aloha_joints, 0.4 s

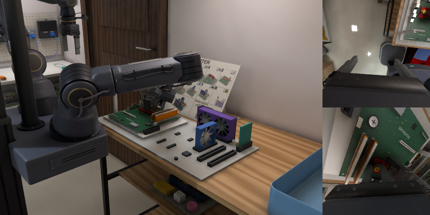R joints 24 74 58 86 -68 59 -161, 530 -23 824, 1 37 -93, -53 78 31, 23. L joints -4 -8 -15 110 -23 76 -5, 315 347 1073, 0 0 -100, 0 -100 0, 110. Torso joints 511. Base. Camera -345 -1014 1315, 63 70 -34, 74 -67 0
[-0.076, -0.143, -0.259, 1.914, -0.394, 1.319, -0.092, 1.00, 0.425, 1.297, 1.015, 1.496, -1.194, 1.031, -2.817, 0.21, 0.511, 0.000, 0.000, 0.000]

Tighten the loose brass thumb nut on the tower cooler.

[-0.076, -0.143, -0.258, 1.912, -0.393, 1.322, -0.092, 1.00, 0.431, 1.308, 1.031, 1.495, -1.209, 1.041, -2.906, 0.00, 0.510, 0.000, 0.000, 0.000]
